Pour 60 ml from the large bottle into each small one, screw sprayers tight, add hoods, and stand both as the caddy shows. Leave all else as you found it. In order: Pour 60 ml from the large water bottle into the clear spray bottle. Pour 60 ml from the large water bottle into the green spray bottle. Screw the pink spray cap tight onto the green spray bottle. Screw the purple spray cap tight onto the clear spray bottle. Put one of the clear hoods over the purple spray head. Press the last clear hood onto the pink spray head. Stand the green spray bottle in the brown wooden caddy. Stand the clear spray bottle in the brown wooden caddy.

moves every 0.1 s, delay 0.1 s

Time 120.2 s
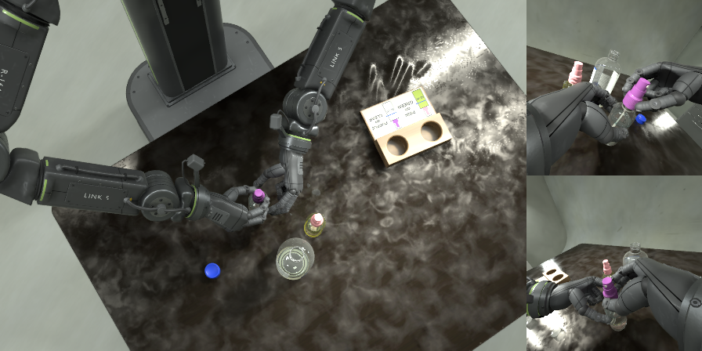C576 R498789313558566548566497425018t513524604i520554605m505555605r492536547l482535543e394724318 L500800314424542451445500584032t512484605i520440606m505439605r491464547l482465543e550761420

R500503501500502500500 L500499502500495500500
R500501502500505500500 L499499502500491500500
R500500503500507500500 L498498503500486500500e477513513
R499500503500508500500 L498498504499483500500
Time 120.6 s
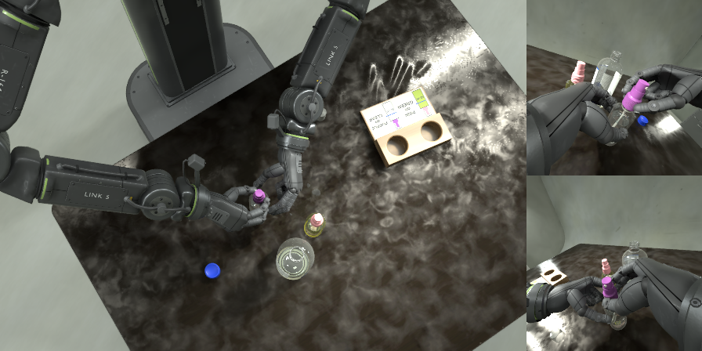C576 R499790313560565545562497422018t513524604i520554605m505555605r492536547l482535543e393727320 L500801314430543443437500577032t511484604i520440606m505439605r491464547l482465543e546763423

R499500502499509500500 L498498504500480500500
R499501502499510500500e494514513 L498498503500479500500
R500501502499510500500 L498499503500479500500
R500501502500510500500t500514496i498492498 L498499503500480500500e455509510
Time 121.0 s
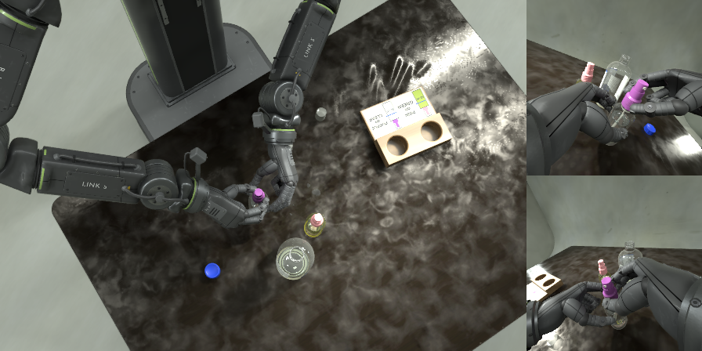C576 R498790313565566538553497415018t513524604i520554605m505555605r492536547l482535543e390731324 L500801314445543429421499561032t511484604i520440606m505439605r491464547l482465543e532768429

R500501502500509500500 L498499503500481501500
R500500502500508500500 L498498503499483501500
R500500502500506500500 L498498503499488500500
L499498502
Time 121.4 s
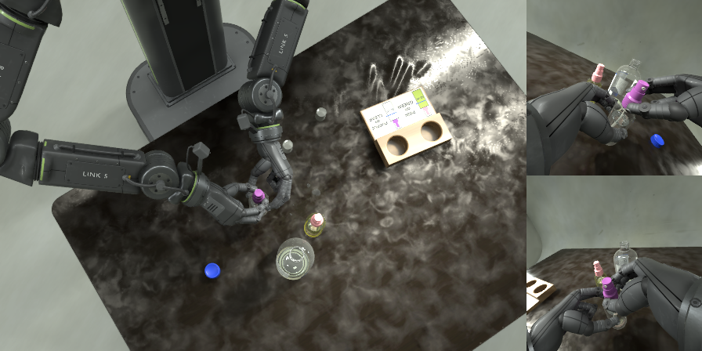C576 R498789313568565533546497411018t512524604i520554605m505555605r492536547l482535543e389735327 L500801315458542420411499546032t511484604i520440606m505439606r491464547l482465543e520770431

hold
L501499501500499500500
hold
R500501501 Lt504481496
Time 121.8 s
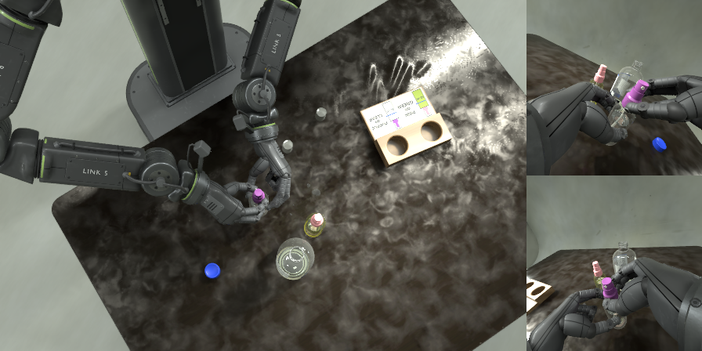C576 R498790313568565533546497411018t512524604i520554605m505555605r492536547l482535543e389735328 L500801315459543419411499545032t511484604i520440606m505439605r491464547l482465543e519770431

Rt501507498i499496499m500497499
Rt501500500i500499500m500499500
Rt500499500i500501500m500501500
Rt500499500i500502500m500502500 L500498501
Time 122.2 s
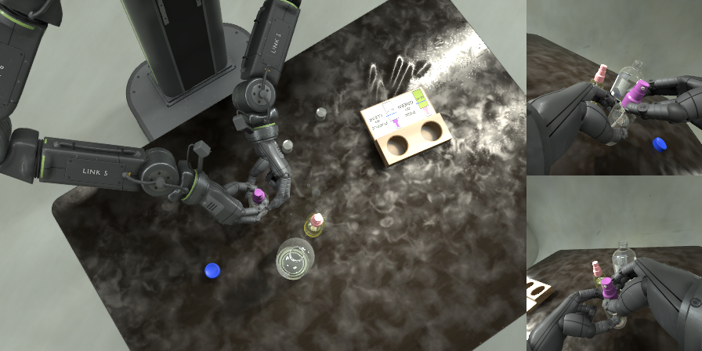C576 R498790313568565533546497411021t513522604i520555605m505556605r492536547l482535543e389735328 L500801315459543419411499545032t511484605i520440606m505439605r491464547l482465543e518770431

Rt499498500i500503500m500503500
Rt499497500i500503500m500503500
Rt500492500i500508500m500507500r500500502l500499503
Rr500499503
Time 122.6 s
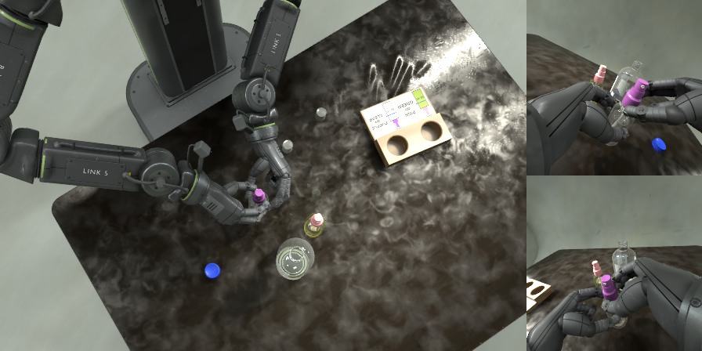C576 R498790313568566533545497411028t512519604i520559605m505560605r492536547l482535543e389735328 L500800314459543419411499545032t513484605i520440606m505440605r491464547l482465543e518770431

Rr500498506l501498505
Rm500502500r500499505l500500503
Rr500500503l500500503
Rr500500502l500500502
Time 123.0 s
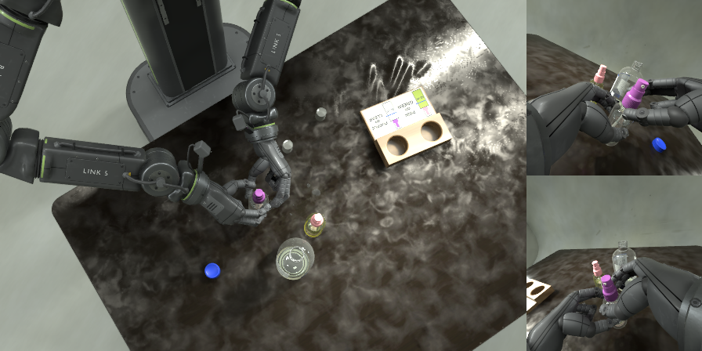C576 R498790313568565533545497411038t512514604i520565605m505564605r492534553l482534548e389735328 L500800314459543419411499545032t513484605i520440606m505440605r491464547l482465543e518770431

Rr500500502
hold
Rr500500502l500500501
hold
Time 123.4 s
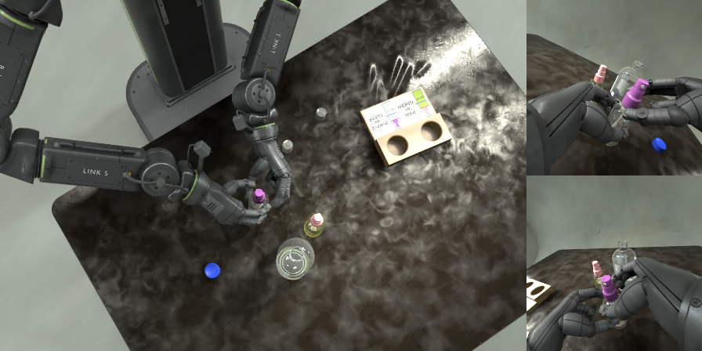C576 R498790313568565533545497411038t512514604i520565605m505565605r492534555l482533549e389735328 L500800314459543419411499545032t513484605i520440606m505440605r491464547l482465543e518770431

R500497500498497501500 L500497501501501499500
R498494498496493502500 L499493499504503497500
R496490496493488503500l501500500 L498489497507506494500
R494487493490484504500 L497486496509508492500
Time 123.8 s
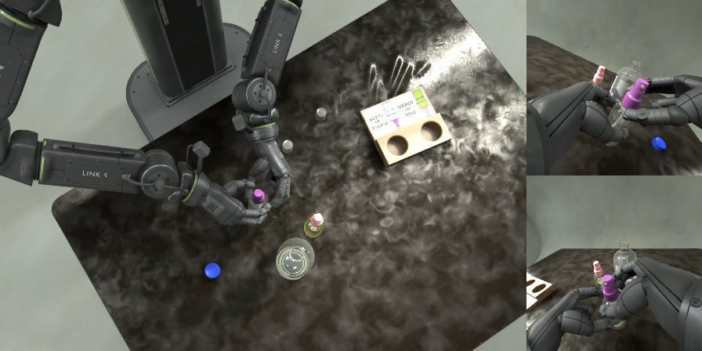C576 R498789313565568534551494414038t512514604i520565605m505565605r492534556l482533550e389732325 L500799314458547422412500547032t513484605i520440606m505440605r491464547l482465543e521770430

R494485492488481504500 L496483495511510490500e528495482
R493485492487480505500 L495482495512511490500t501481495e529494479
R493485493487480504500 L495482495512511490500e527493476
R492485493486480504500 L495482495512511490500
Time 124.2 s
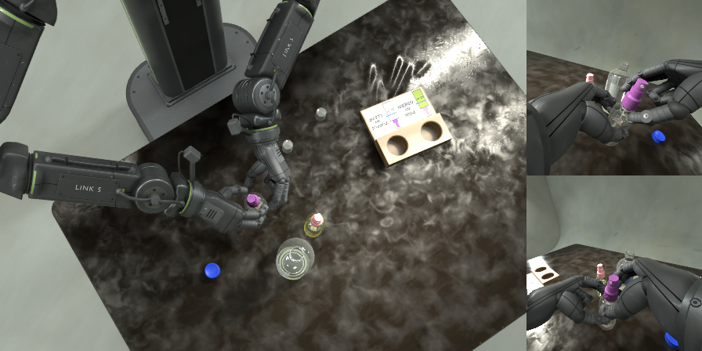C576 R495784310553576537569486429038t512514604i520565605m505565605r492534556l482533550e391720318 L498794312456561434418503557032t512484604i520440606m505440605r491464547l482465543e529768424

R492485493486481504500 L495482495512511489500
R492485493485481504500 L495482495512511489500
R492486493485482504500 L495483495512511490500
R493487494486483503500 L495484496511510491500
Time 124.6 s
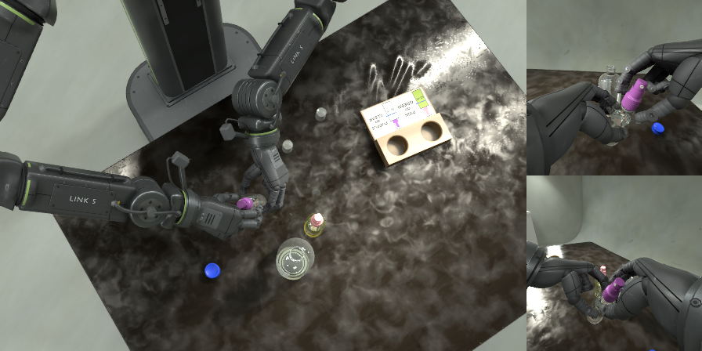C576 R492780307542584534583479449038t512514604i520565605m505565605r492534556l482533550e393707312 L496789311457575449426504567032t512484604i520440606m505440605r491464547l482465543e535765415

R495490496486479500500 L496487497509508493500
R497494499484471494500
R499497501482460488500
R500499501479450483500 L500498501
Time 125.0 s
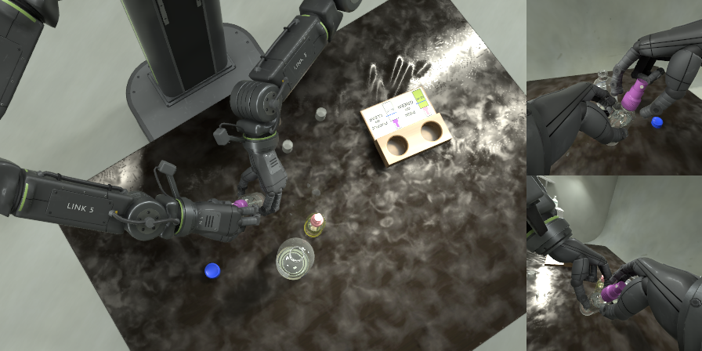C576 R491778306537588530593468481038t512514604i520565605m505565605r492534556l482533550e396703310 L495786310459581458431503573032t512484604i520440606m505440605r491464547l482465543e537763410

R500500502476442481500
R500500502475439479500
R500500502476440480500
R500499502478443481500e549507490
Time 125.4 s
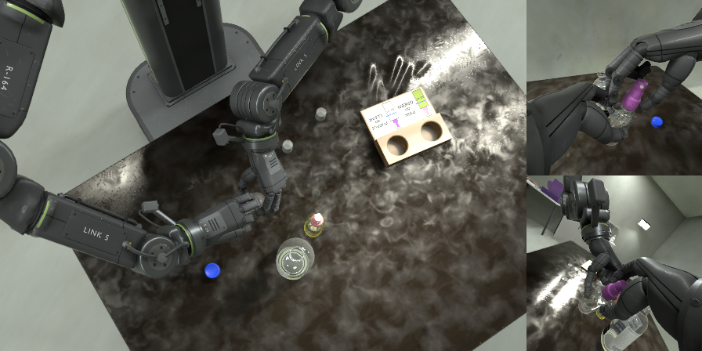C576 R491778306537588529572453551038t512514604i520565605m505565605r492534556l482533550e407707307 L495786310459581458431503573032t512484604i520440606m505440605r491464547l482465543e537763410

R500499502483455485500
R500498502489473491500
hold
hold
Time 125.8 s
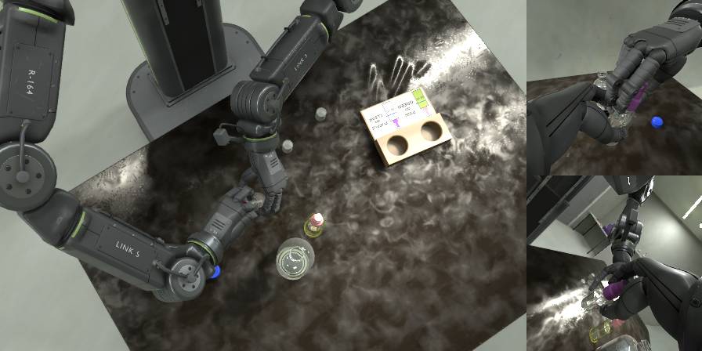C576 R491778306537588530539456581038t512514604i520565605m505565605r492534556l482533550e416708305 L495786310459581458431503573032t512484604i520440606m505440605r491464547l482465543e536763410

hold
hold
R501499503498500502500t500503500i500497500m500497500 Lt501478495i499511497m500511496
R502498504497500503500t500505500i500495500m500495500 Lt502476494i499513497m499512496
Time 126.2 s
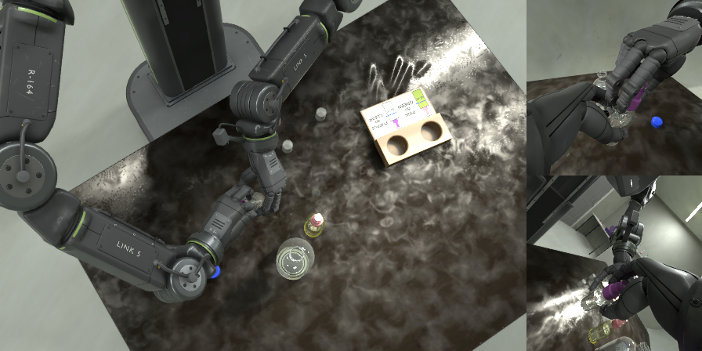C576 R491778306536589529540458581036t512515604i520563605m505563605r492534556l482533550e416707305 L495786310459581458431503573032t511484604i520440606m506440605r491464547l482465543e536763410

R501498504i500495500m500495500 Lt502475494
R500498503498501501500t500504500i500495500m500495500
R500499502t500504500i500495500m500495500
R500499502500503501500i500495500m500495500
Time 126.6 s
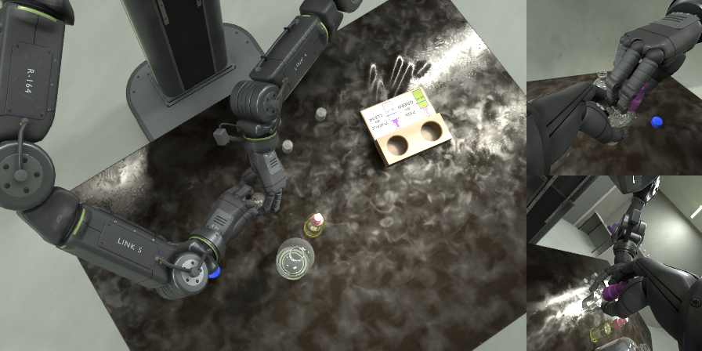C576 R491777306534590527541460582026t513519604i520558605m505558605r492534556l482533550e416706305 L495786310459581458431503573032t511484605i520440606m505440605r491464547l482465543e536763410

R501499502505514505500t500503500i500495500m500495500 L500499501499498499500
R501499502511529509500t500504500i500495500m500495500 L500499502498496499500
R500499502517545514500i500494500m500495500 L499499502498494498500
R499499501521555516500t500499500i500499500m500495500 L499499502497493498500
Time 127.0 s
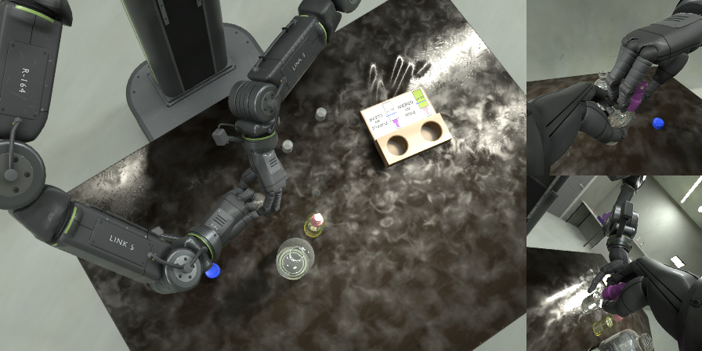C576 R491778306534590527564457564019t512521605i520553606m505553606r492534556l482533550e410706306 L495786310461581455429505570032t511484605i520440606m505440605r491464547l482465543e535764411

R499499501523561518500t502508498i499496498m500497498r500500499 L499499502497492497500
R500499501524564518500t503518495i499493497m500494496r500500497l500500498 L500499503497491497500
R500499501524565519500t504525492i498490496m499491495 L500499503497491497500e490502500
R500499501524565519500 L500499502496491498500
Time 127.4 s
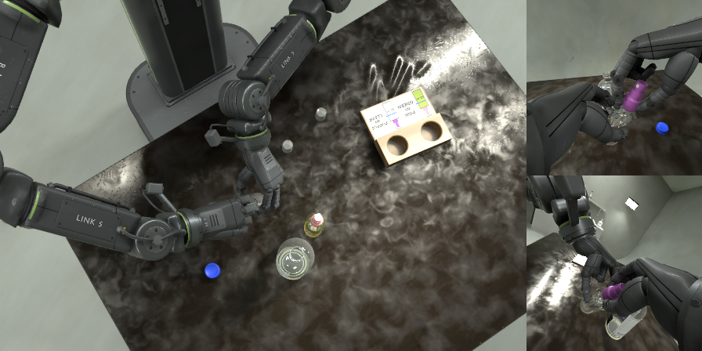C576 R491777306534590527594470484016t512523604i520552605m505552605r492534553l482533548e397702309 L495786310469580449422510562032t511484605i520440606m505440605r491464547l482465543e531765411

R500499501524565519500i498489497m499490496r500500498l500500498 L499500502496492498500
R499499501524564519500i498488496m500490496r500500498 L499500502497492498500
R499499501523564520500r500500498l501500498 L498500502497492497500
R499500502523564520500 L499500502497492497500
